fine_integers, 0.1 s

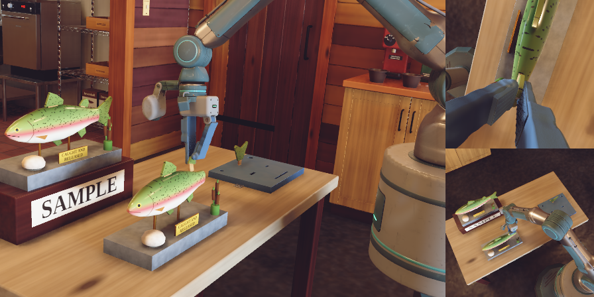R 604 121 167, -12 16 -98, 96 -24 -16, 5. Base. Camera 218 1286 547, 25 -93 -27, -96 -28 8
60410,12085,16744,-23299,-17945,-64,452,0,0,0

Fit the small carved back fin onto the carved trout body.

60253,12298,16684,-23827,-18272,-739,0,0,-21,-1
